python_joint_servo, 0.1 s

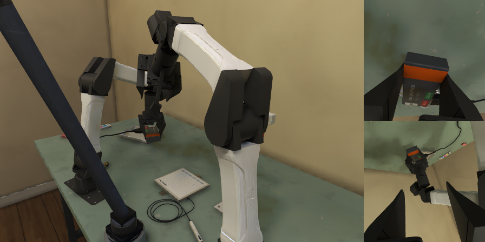R joints 69 11 55 63 96 18, 218 102 333, 38 68 -62, -79 59 17, 75. L joints -2 14 96 63 99 50, 395 308 87, 11 16 -98, -80 60 1, 62. Camera -274 -411 506, 73 60 -33, 64 -77 0
right.servo_j([1.207, 0.185, 0.964, 1.100, 1.679, 0.308])
right.gripper.move(0.075)
left.servo_j([-0.043, 0.239, 1.675, 1.108, 1.726, 0.871])
left.gripper.move(0.062)

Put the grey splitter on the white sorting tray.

left.servo_j([-0.129, 0.389, 1.460, 1.177, 1.735, 0.907])
left.gripper.move(0.052)
